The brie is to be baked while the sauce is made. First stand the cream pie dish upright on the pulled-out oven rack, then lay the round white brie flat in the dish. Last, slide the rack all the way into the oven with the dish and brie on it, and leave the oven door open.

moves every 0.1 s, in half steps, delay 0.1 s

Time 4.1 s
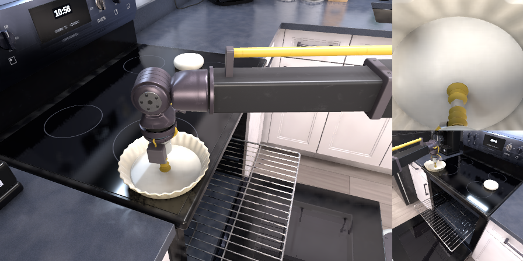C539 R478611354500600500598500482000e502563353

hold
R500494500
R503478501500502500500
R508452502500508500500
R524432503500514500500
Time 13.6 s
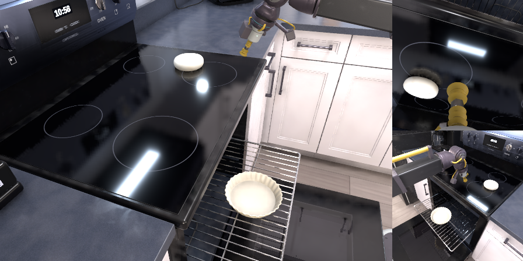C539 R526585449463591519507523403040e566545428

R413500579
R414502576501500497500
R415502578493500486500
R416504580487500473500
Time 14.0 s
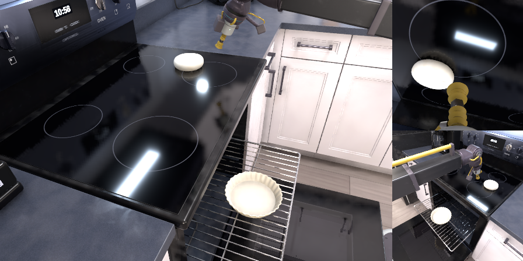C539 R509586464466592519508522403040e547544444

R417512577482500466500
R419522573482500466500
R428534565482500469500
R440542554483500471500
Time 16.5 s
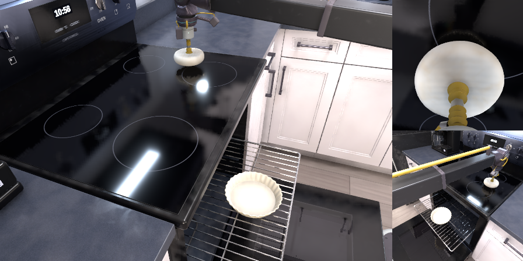C539 R490596482500600500512500401000e513548468

R578470422
R582486417
R583498416
R583498416
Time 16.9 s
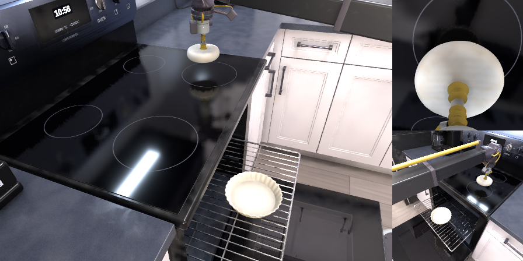C539 R505591467500600500512500401000e529545453

R583498419
R583498419
R582498417
R583498416
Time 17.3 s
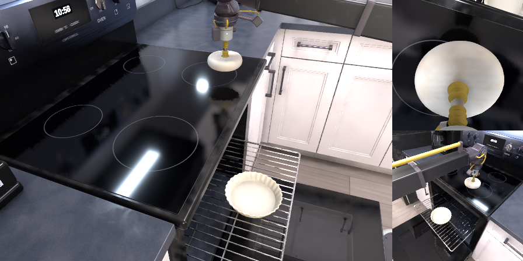C539 R522591451500600500512500401000e546545437

R583498416
R583502416
R581514415
R574530417500502500500
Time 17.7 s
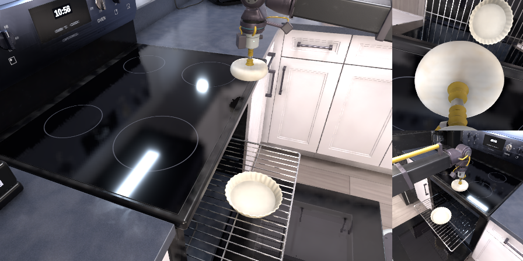C539 R538591434500600500512501401000e563546421

R560552424
R543572431
R523592444
R506604458
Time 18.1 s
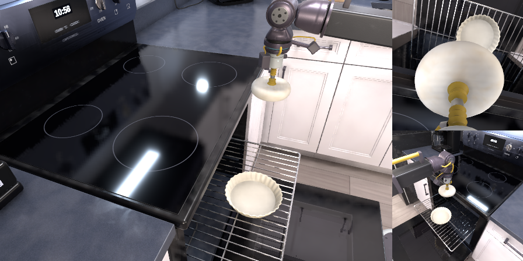C539 R550603419500600501511501401000e573559408

R493610468
R487610473
R483608475
R481608474
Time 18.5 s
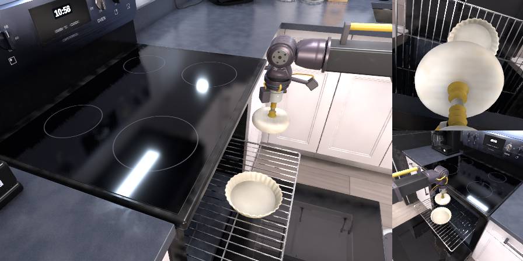C539 R548626413500600501511501401000e571578403

R481612474
R481610474
R481610474
R481608474
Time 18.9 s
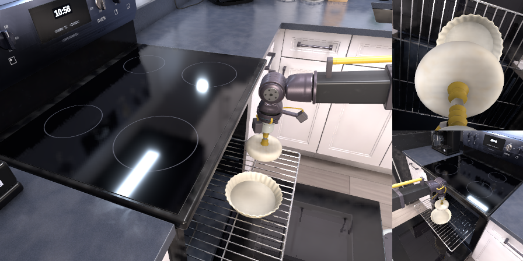C539 R544648407500600501511501401000e567598399

R482608476
R483606478
R486594483
R489580488
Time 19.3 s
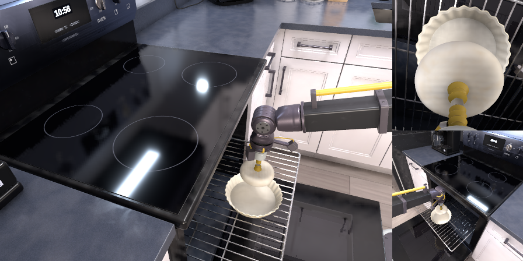C539 R541670403500600501511501401000e563617395

R494556494
R499538498
R500518500
hold
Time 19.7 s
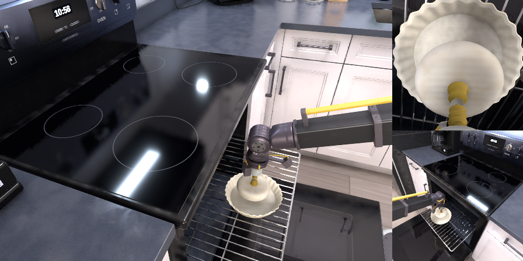C539 R540682402500600501511501401000e562625395

R500498500
hold
hold
R501508502
R501520502
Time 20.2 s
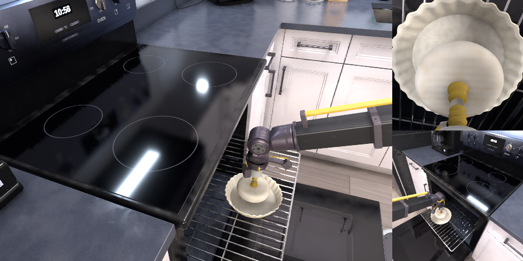C539 R540683402500600500511500401000e562625395

R501532502
R501536502
R503530501
R502520499
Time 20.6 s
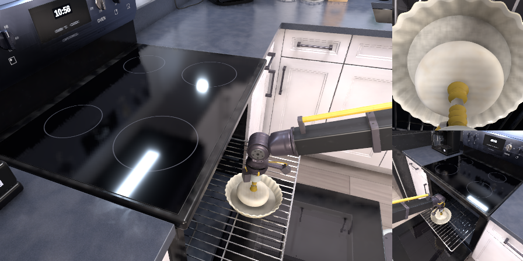C539 R540689402500600500511500401000e562632395

R500512500
R500508500
hold
R500502500500500500500
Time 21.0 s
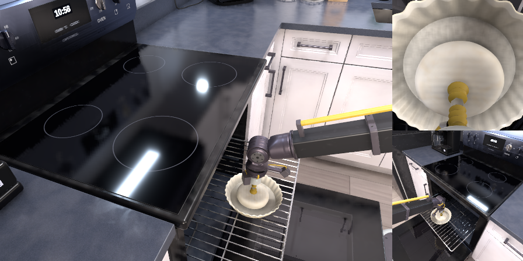C539 R540691402500600500511500401000e562633395

hold
hold
R500502500500500500530
hold
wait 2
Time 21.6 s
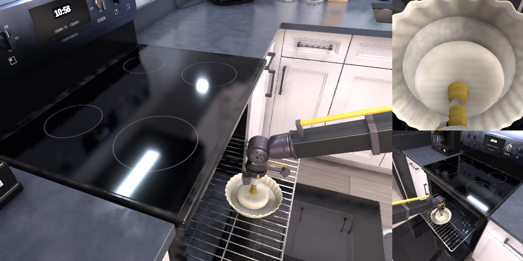C539 R540691402500600500511500401040e562633395

hold
hold
R500496500
R500488500
R509476496501500502500
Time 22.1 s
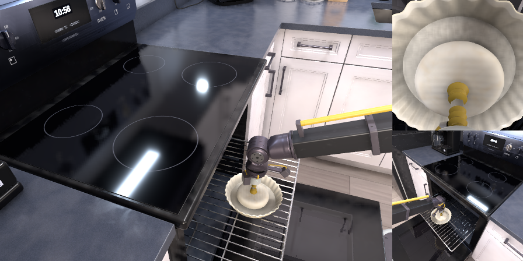C539 R540691402500600500511500401040e562633395

R522462490503500508500
R549462480504500514500
R575474469507500522500
R598488459509500525500
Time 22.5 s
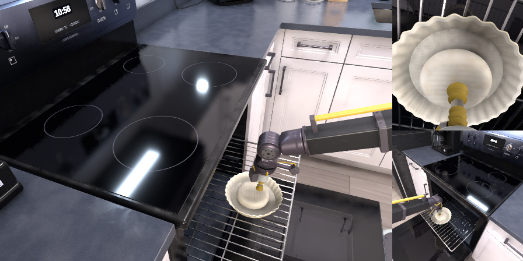C539 R549684398491600503511504401040e575627391

R604494455510500527500
R604508455510500527500
R599526458510500527500
R582554465509500528500
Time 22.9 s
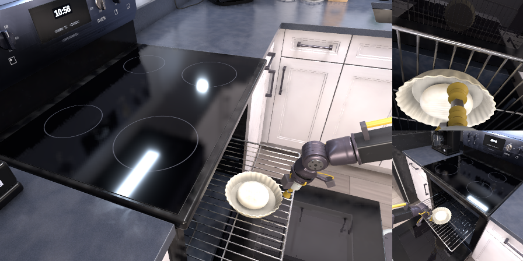C539 R569686390473596510509513401040e603628379

R557582477510500529500
R527596490508500523500
R502594499506500513500
R487576506
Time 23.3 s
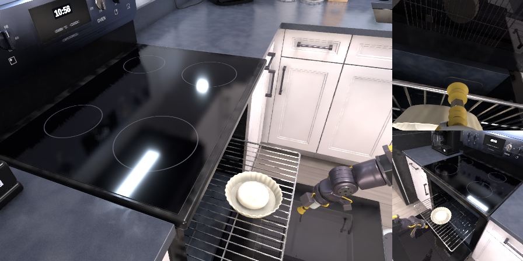C539 R577703387458590515507520402040e616645375

R478550510
R479524509
R489508505
hold
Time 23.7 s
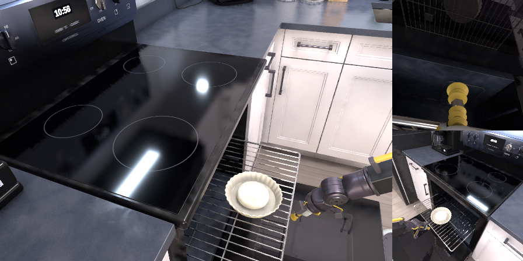C539 R573710388458589516507520402040e612651376

hold
R491500504
R481500508
R473500510
R470500513
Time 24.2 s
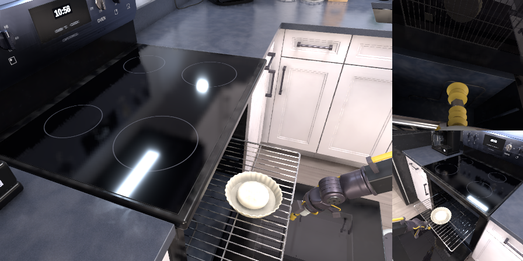C539 R571710389458590515507520402040e609651377

R462500515
R454500521
R442500524
R432498528
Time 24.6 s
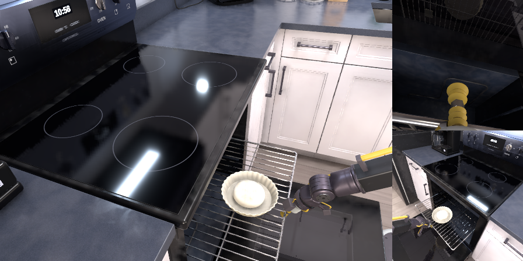C539 R563710392458590516507520402040e601652380

R425498531
R423500532
R421500533
R421500533
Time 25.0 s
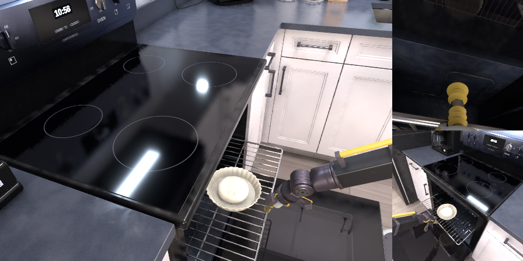C539 R549710398458589516506520402040e587653386

R421498533
R420498534
R421498533
R421498533
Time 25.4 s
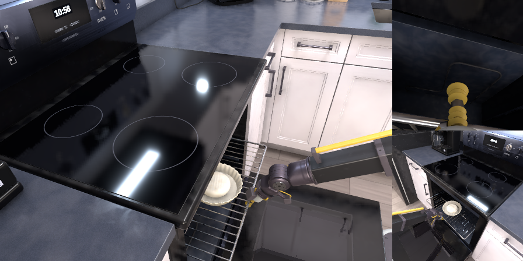C539 R533710404458589516507520402040e572654392

R424500534
R429500530
R438498527
R449498522
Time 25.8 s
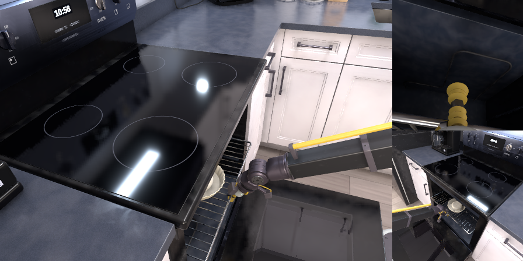C539 R519710411458589516506520402040e558655397

R462498515
R472498512
R486498507
hold
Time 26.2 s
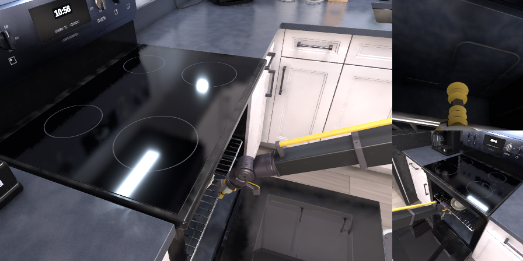C539 R512710413458589516506520402040e553655400

hold
R500500500
hold
R498500501
R494500502
R491498504
R489498505
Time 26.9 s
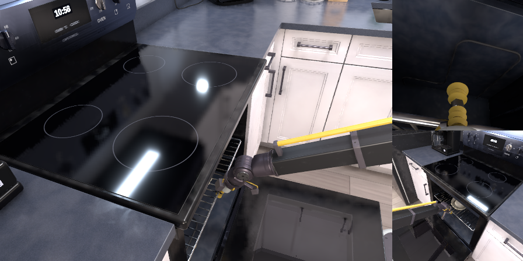C539 R511710414458589516506520402040e552655400

R491498504
R491500504
R489500505
R489500505
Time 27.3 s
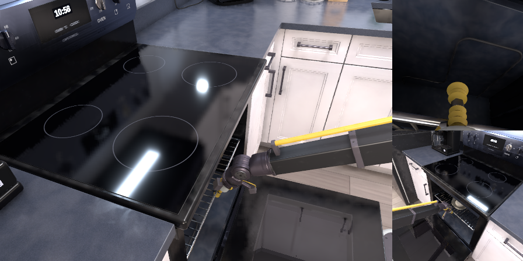C539 R509710415458589516506520402040e550655401

R489498505
R500498500
hold
hold
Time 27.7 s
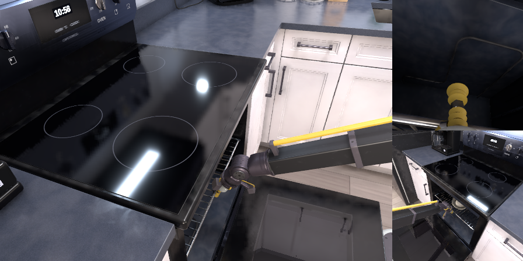C539 R509710415457589516506520402040e550655401

hold
hold
hold
R513498494
R528498488
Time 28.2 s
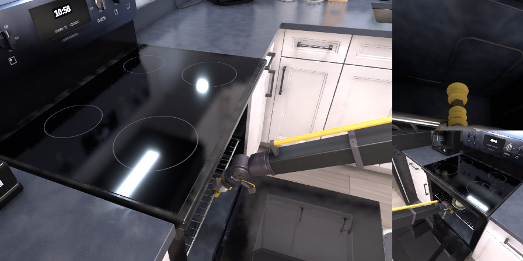C539 R509710415458589516506520402040e551655401

R551496478
R565490471
R579472467
R582454465
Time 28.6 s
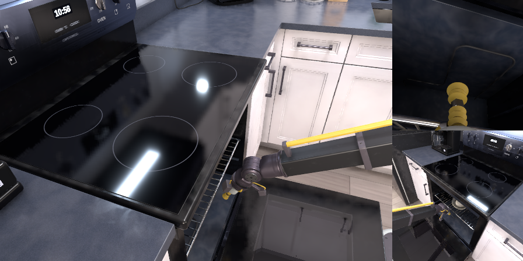C539 R521707409458589516507520402040e563652396

R575438469
R568424472
R561416476
R557414477
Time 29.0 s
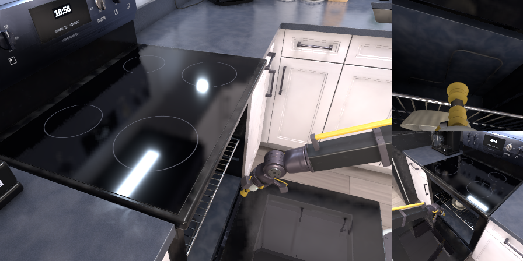C539 R536693404458589516507520402040e577638390

R551424478
R541434482
R532450486
R521466491
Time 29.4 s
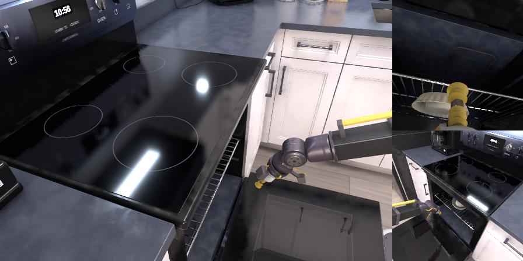C539 R544679400458590516506520402040e586626386

R509484496
hold
hold
hold
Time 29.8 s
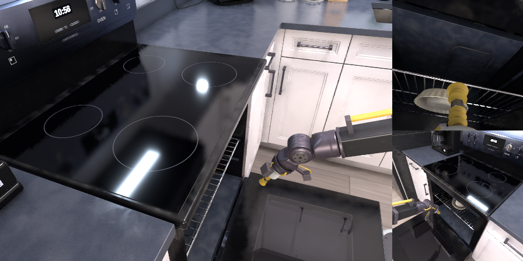C539 R546677399458590515507520402040e588624386

hold
hold
hold
hold
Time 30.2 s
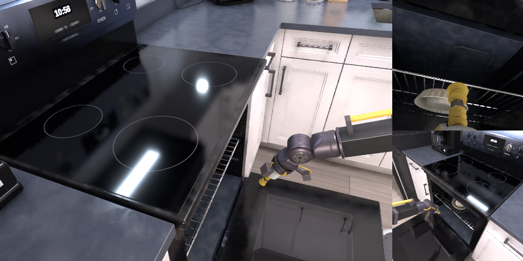C539 R546677400458590515507520402040e588624386

hold
hold
hold
hold
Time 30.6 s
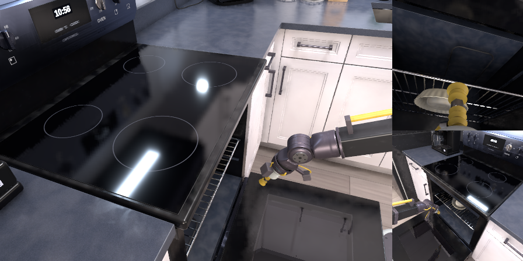C539 R546677400458590515507520402040e588624386

done
